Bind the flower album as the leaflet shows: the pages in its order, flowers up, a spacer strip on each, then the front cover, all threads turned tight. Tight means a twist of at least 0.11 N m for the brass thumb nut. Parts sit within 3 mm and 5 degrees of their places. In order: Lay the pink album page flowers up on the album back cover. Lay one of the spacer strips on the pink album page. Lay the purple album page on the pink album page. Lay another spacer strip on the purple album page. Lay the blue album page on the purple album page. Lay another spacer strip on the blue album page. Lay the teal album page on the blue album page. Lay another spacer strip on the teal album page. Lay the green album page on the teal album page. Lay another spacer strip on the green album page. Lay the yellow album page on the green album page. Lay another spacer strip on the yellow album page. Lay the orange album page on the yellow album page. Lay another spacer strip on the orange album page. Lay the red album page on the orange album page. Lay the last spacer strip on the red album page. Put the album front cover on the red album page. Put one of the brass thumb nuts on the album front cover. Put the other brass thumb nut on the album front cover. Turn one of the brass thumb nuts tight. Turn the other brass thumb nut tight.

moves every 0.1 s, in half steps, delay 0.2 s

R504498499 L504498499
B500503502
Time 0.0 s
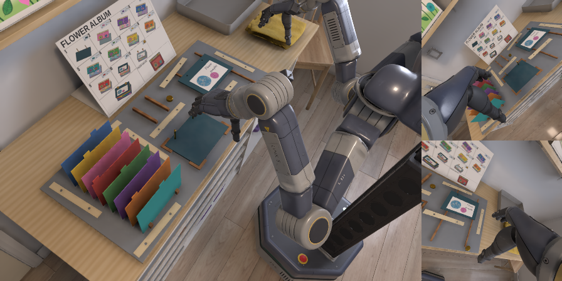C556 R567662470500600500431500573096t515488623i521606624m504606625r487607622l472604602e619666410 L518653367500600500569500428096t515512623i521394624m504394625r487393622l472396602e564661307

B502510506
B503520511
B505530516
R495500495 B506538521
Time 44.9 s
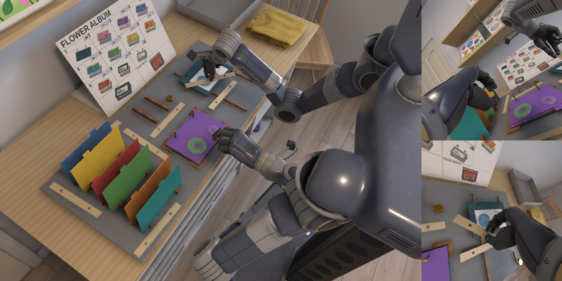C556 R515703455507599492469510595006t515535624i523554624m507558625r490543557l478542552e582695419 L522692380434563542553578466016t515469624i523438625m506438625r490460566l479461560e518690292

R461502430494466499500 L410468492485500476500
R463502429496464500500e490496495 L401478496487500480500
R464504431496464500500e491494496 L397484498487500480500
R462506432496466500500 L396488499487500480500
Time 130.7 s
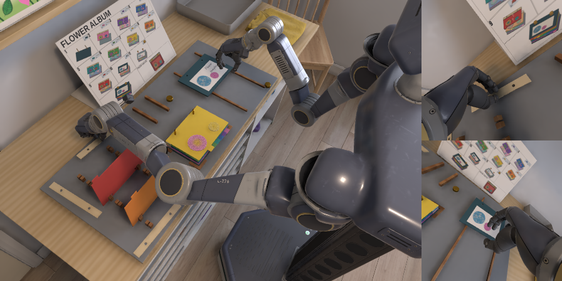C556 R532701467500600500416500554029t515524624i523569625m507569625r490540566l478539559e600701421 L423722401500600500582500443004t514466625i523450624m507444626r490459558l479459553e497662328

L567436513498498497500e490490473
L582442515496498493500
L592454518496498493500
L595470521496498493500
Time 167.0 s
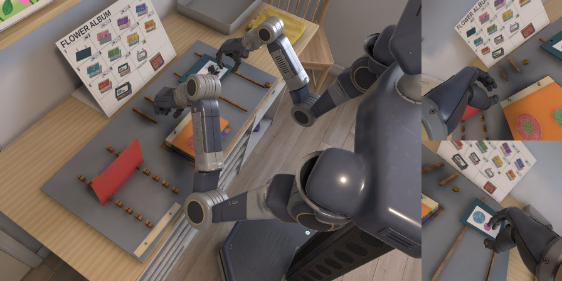C556 R532701467500600500416500554029t515524624i523569625m507569625r490540566l478539559e600701421 L483690402499600503584502446014t515466624i524438625m506437625r490460565l479461558e513686323

L437486422497500499500m500501500
L435496418
L435502418e497500450
L437506422e498500452
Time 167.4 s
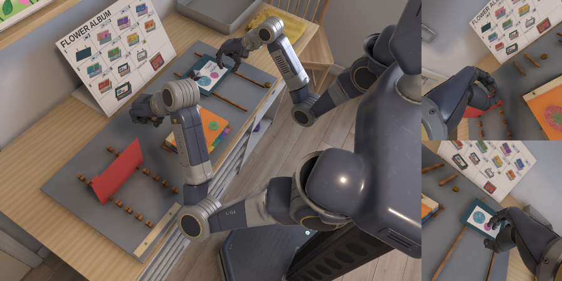C556 R532701466500600500416500554029t515524624i523569625m507569625r490540566l478539559e600701421 L470682386500600502584501446016t515468624i524438625m506437626r490460566l479461560e509684315

L441508428498498501500
L448510436
L462508451
L477506467
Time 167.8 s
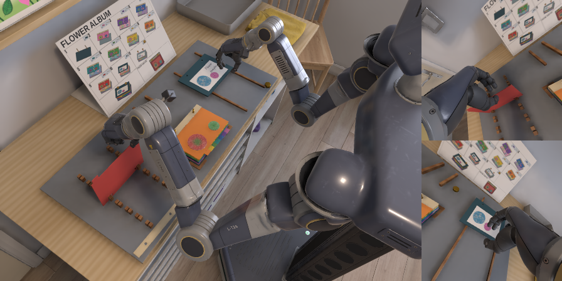C556 R532701466500600500416500554029t515524624i523569625m507569625r490540566l478539559e600702421 L456684368500600501585501447016t515469624i524438625m506438625r490460566l479461560e509685305

L489502483
hold
hold
hold
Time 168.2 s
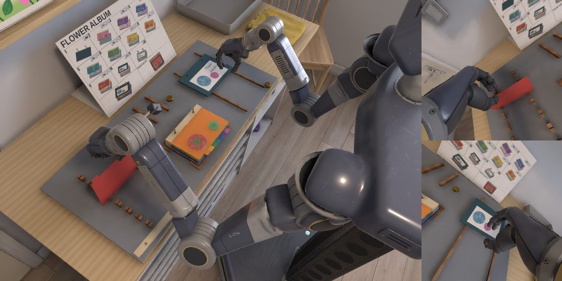C556 R532701466500600500416500554029t515524624i523569625m507569625r490540566l478539559e600702421 L449685360500600501585500447016t515469624i524438625m506438625r490460566l479461560e510685302

hold
hold
L503500501
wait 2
L504498500
hold
L502500499
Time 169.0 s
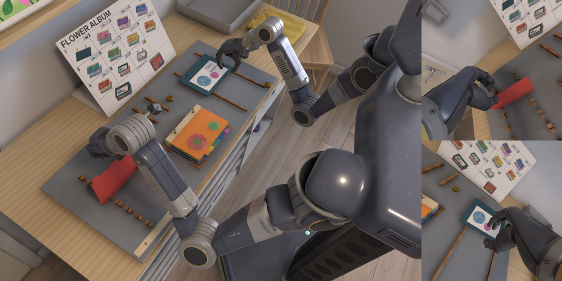C556 R532701466500600500416500554029t515524624i523569625m507569625r490540566l478539559e600702421 L449685361500600501585501447016t515469624i524438625m506438625r490460566l479461560e510685302

L498512501
L497526502
L498534501
L500536500
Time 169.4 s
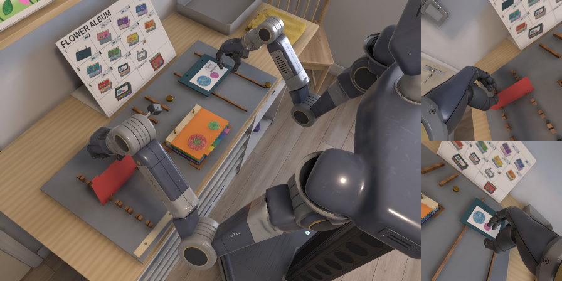C556 R532701466500600500416500554029t515524624i523569625m507569625r490540566l478539559e600702421 L449686361500600501585501447016t515469624i524438625m506438625r490460566l479461560e511686302

L502532499
L502526499
L502514499
hold
